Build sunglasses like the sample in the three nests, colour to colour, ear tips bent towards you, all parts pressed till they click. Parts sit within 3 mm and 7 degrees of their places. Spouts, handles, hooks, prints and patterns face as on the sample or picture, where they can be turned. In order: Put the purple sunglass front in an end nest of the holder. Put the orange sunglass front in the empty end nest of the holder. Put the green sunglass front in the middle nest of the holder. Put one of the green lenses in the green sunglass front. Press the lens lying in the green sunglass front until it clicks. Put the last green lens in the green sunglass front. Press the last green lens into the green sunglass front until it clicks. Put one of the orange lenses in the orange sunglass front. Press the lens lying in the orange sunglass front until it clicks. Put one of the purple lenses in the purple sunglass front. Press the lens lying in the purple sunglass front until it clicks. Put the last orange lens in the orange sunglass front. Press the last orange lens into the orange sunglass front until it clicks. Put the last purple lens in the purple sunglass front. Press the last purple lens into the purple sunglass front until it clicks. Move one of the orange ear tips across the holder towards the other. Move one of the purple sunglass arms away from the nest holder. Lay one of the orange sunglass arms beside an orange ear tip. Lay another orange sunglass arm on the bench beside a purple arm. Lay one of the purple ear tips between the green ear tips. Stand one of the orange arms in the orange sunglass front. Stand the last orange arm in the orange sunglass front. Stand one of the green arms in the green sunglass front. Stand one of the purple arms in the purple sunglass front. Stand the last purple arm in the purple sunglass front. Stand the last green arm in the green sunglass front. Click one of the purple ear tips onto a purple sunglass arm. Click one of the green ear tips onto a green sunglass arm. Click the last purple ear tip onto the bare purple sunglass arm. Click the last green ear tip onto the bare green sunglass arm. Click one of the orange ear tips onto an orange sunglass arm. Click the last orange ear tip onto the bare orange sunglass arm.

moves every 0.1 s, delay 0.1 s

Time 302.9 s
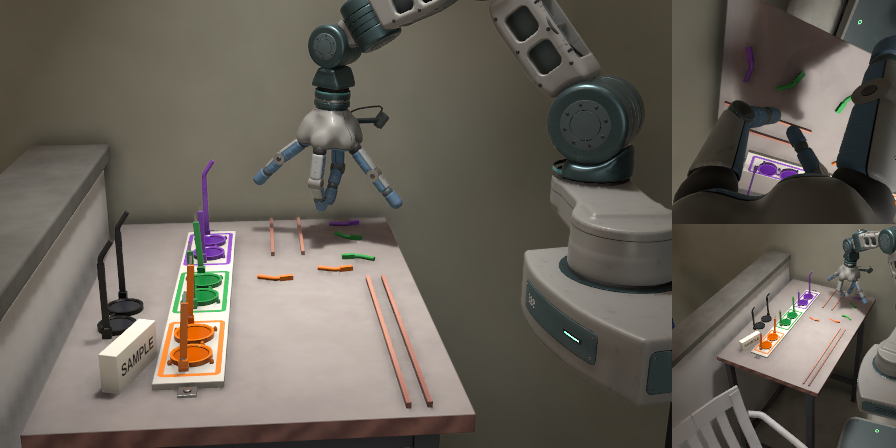C518 R502609612496600501470500405018t500481657i624500638m500518657r376500638e559511577

R514508504499497496500
R507504502499498498500
R503501501500499499500
hold
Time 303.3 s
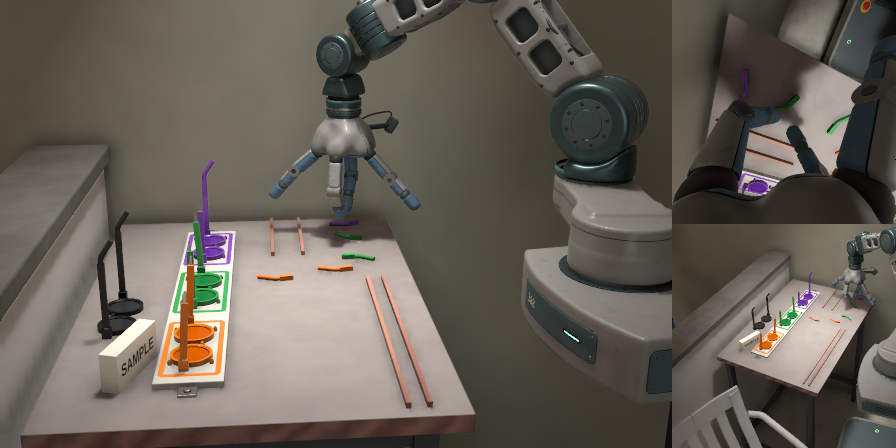C518 R506611613500600500474500404018t500481657i624500638m500518657r376500638e559512578

hold
hold
R500500500
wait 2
R505509499
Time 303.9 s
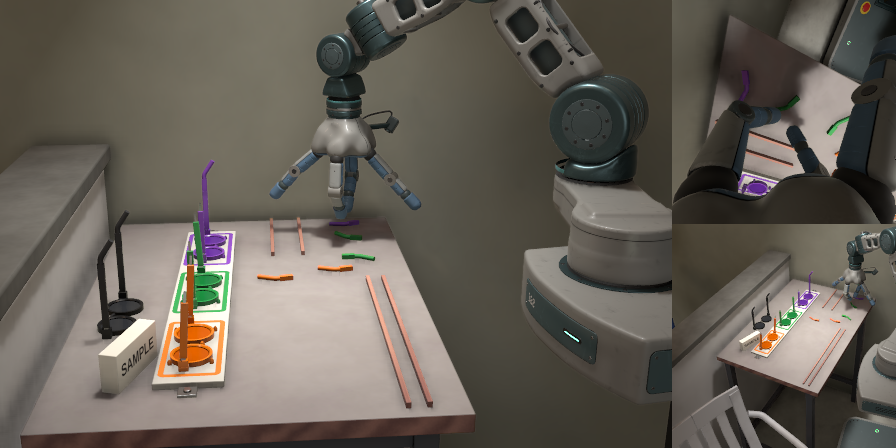C518 R506611613500600500474500404018t500481657i624500638m500518657r376500638e559512578

R509517497
R510520497
R507517498
R504514499
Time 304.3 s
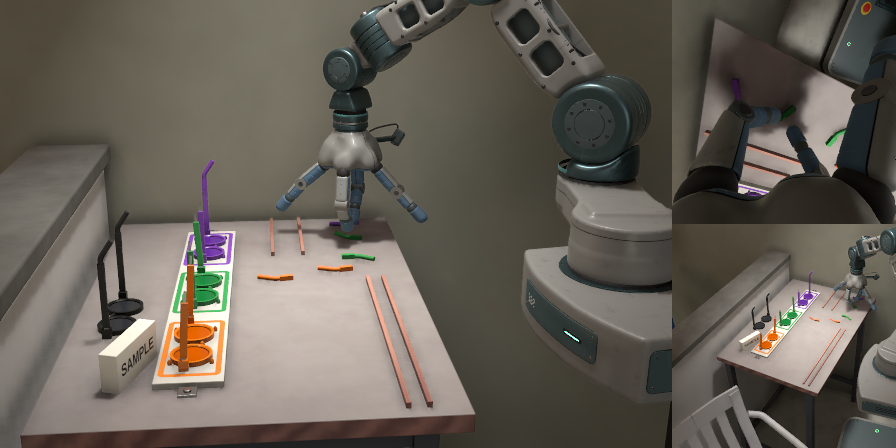C518 R509619612500600500474500404018t500481657i624500638m500518657r376500638e559513579

R502511499
R501507499
hold
hold
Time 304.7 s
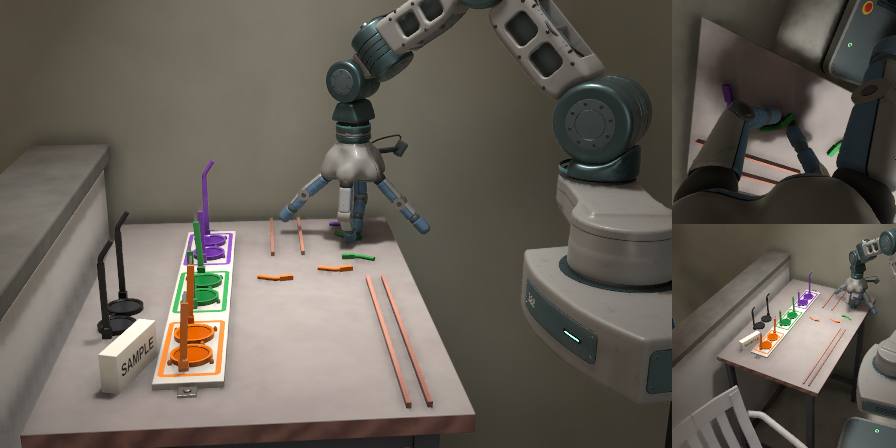C518 R510622612500600500474500404017t500482657i624500638m500518657r376500638e559514580

R500501500m500501501
hold
Rt500500501
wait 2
R500502500
hold
Rt500505500m500495500
hold
Rt500506500m500495500
Rt500506500m500495500
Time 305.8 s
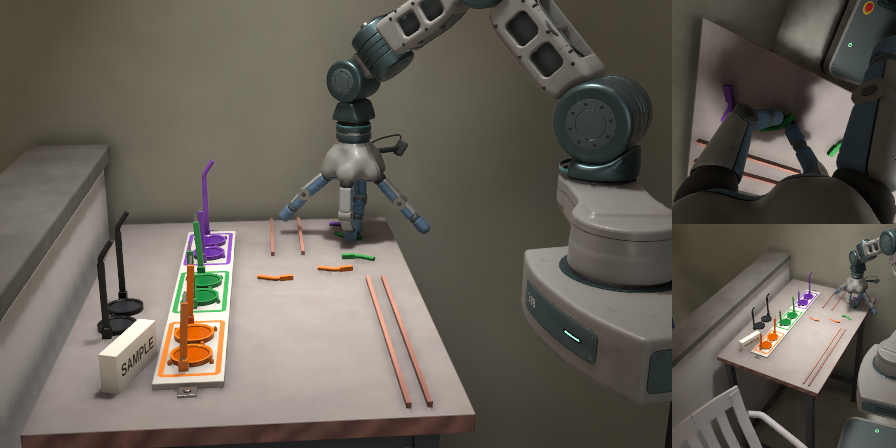C518 R510622612500600500474500404008t500486658i624500638m500514657r376500638e559514580

Rt500505500m500495500
Rt500506500m500495500
Rt500502498m500497498r500500501
Rt500502498i498500502m500496497r502500502
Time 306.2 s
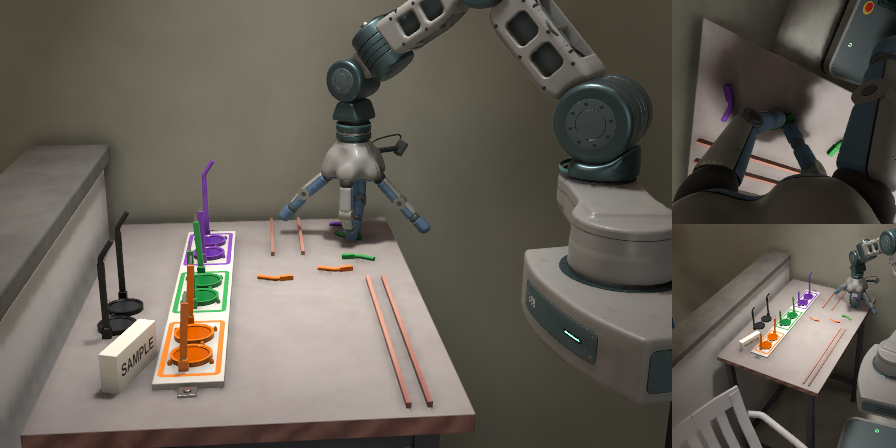C518 R510621612500600500474500404003t500490658i624500638m500512658r376500638e559514580

Ri496500503r504500503
Ri496500504m500497498r507500506
Ri496500503
Ri495500504
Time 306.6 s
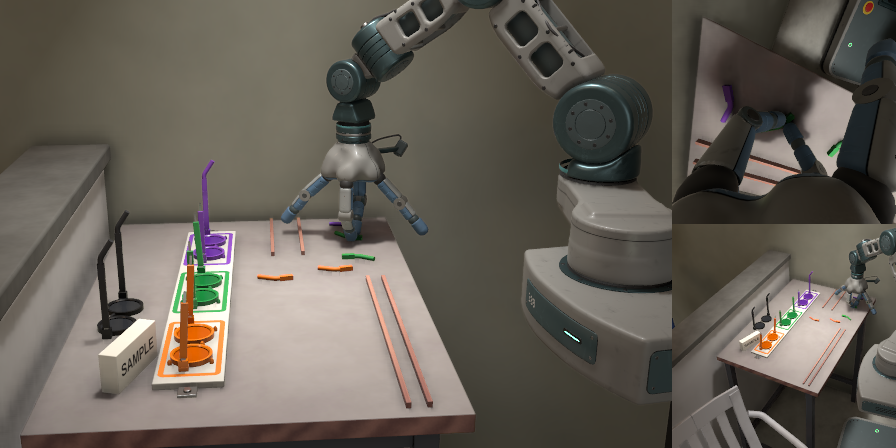C518 R510622612500600500474500404003t500490657i620500642m500512657r382500643e559514580

Ri496500503r504500503
R501502500500499500500i496500503
R507502500500494500500
R515501501500489499500
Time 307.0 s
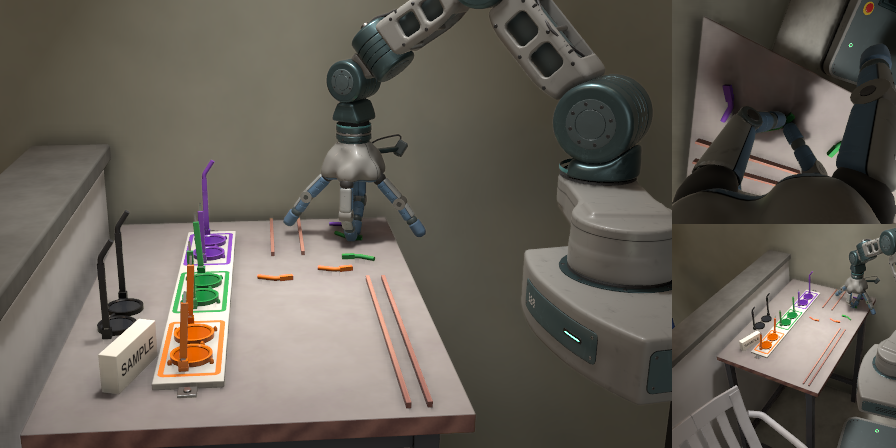C518 R511622612500600501477500403002t500490657i615500645m500512657r385500646e559514579

R524501503499484499500
R528501504499480500500
R526501503500482500500
R522501502500486500500
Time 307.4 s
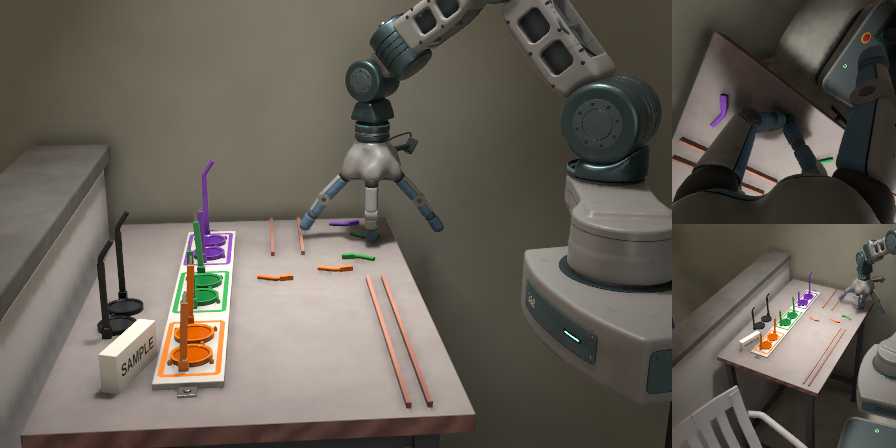C518 R521622613500600500501500400003t500490657i615500646m500512657r386500646e566511580

R516501502500492500500
R514501502
R512501501
R511501501
